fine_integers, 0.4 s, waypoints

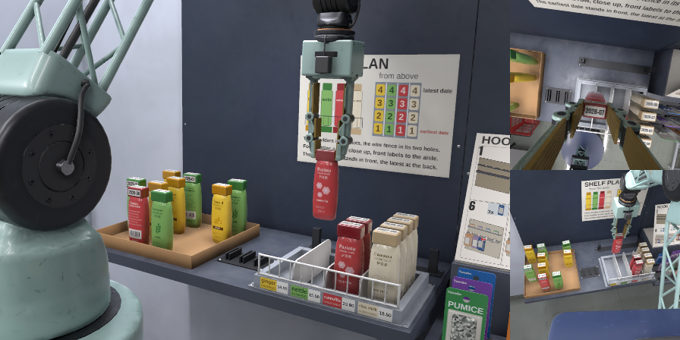R 769 -50 295, 0 1 -100, -1 -100 -1, 49. Base. Camera -309 -500 453, 84 51 -18, 52 -86 2
76862,-5044,29508,-31317,102,-25,4859,0,0,0

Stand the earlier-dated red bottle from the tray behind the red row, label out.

73910,-16289,25554,-31430,-10,16,4314,-12,4,0
